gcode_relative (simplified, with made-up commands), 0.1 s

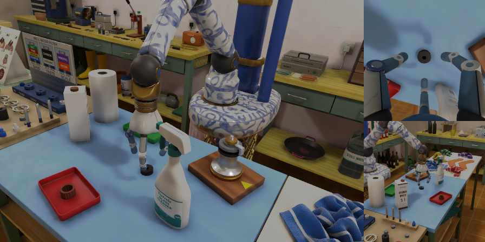R 555 20 60, 0 1 -100, -2 100 1, 77, tips 0 -46 146, 41 23 147, -40 23 147. Base. Camera 1020 428 502, -75 -48 -47, -56 82 6

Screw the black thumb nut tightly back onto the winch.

G91 G1 X0.5 Y-0.9 Z-0.5 A0.0 B0.0 C0.0 S77.5
